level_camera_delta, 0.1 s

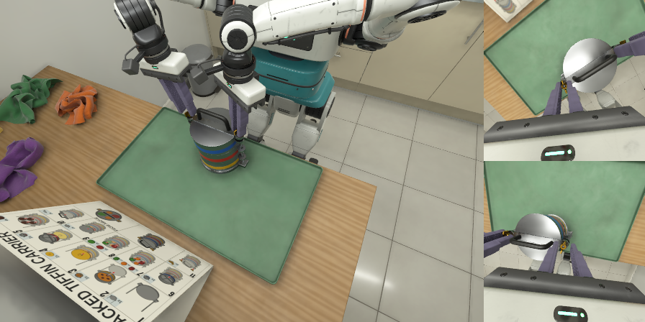R -193 490 475, 13 99 -7, -87 15 47, 31. L -45 494 398, -8 100 -6, -60 0 80, 15. Base. Camera 679, -6 85 52, 100 7 0

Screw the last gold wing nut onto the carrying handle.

R500500500 L500504500500500500486 B500500500
